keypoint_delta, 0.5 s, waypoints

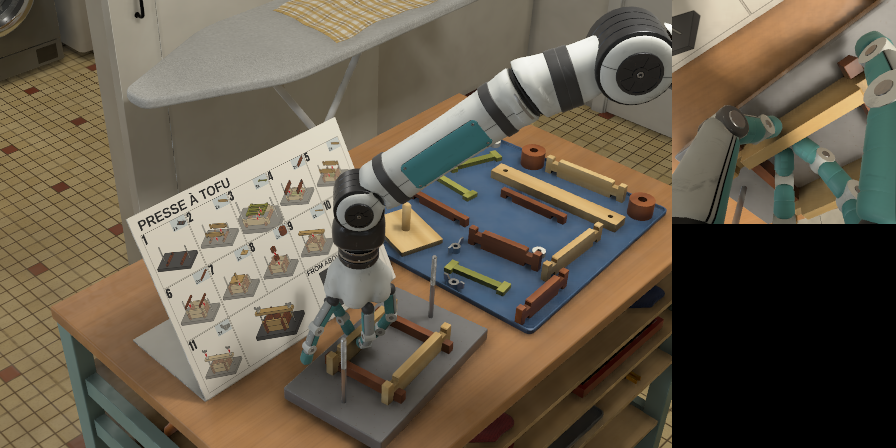R 28 1026 1132, 1 100 1, 79 0 -61, 17, tips 0 -17 145, 90 -29 144, 9 13 145, -9 13 145, -90 -29 144. Base. Camera 1086, 0 59 81, 100 1 0

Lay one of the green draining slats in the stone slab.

R509379506495499506503499495t500497501i522493485m502502501r498503501l481494488 B500500500
